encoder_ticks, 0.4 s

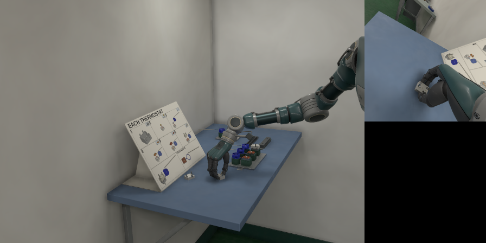R joints 23 44 -28 70 79 -54 -54, 555 -301 17, 2 0 -100, 69 73 1, 25, tips 16 26 125, 24 67 125, 7 66 126, -10 40 66, -21 39 60. Torso joints 784. Base. Camera 405 1097 642, 20 -94 -27, -98 -20 -5
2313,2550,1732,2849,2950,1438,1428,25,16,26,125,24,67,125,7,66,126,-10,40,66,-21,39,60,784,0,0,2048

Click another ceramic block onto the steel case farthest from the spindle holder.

2311,2560,1732,2871,2939,1436,1454,7,17,47,119,23,59,124,6,56,122,-10,40,63,-21,39,58,784,0,0,2048
